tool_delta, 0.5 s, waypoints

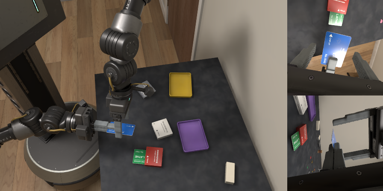R -135 821 451, 99 -1 -17, 5 -94 34, 0. L -103 804 452, -6 94 -34, -16 -34 -93, 84. Camera 955, -3 82 58, 100 4 0

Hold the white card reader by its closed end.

R500500500 L597436515523503468500
